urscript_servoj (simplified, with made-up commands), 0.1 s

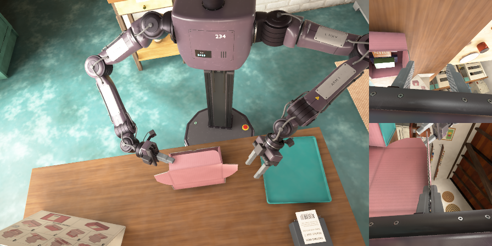R joints 46 60 -85 89 21 51 -34, 519 -123 209, 28 95 11, -20 -6 98, 2. L joints 93 76 -110 122 -32 -10 61, 506 194 198, 52 -42 -74, 83 46 32, 59. Torso joints 845. Base. Camera 854 113 1207, -45 -19 -88, -16 98 -12
right: servoj([0.7968, 1.0443, -1.4856, 1.5505, 0.3629, 0.8905, -0.5965])
right: rq_move(251)
left: servoj([1.6257, 1.3225, -1.9189, 2.1302, -0.5658, -0.1805, 1.0584])
left: rq_move(118)
set_torso([0.845])
set_base([0.000, 0.000, 0.0000])

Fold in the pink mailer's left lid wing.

right: servoj([0.8757, 1.1256, -1.4953, 1.6602, 0.1916, 0.7872, -0.4665])
right: rq_move(253)
left: servoj([1.6171, 1.2547, -1.9267, 2.0419, -0.5126, -0.1548, 1.0601])
set_base([0.000, 0.000, 0.0002])
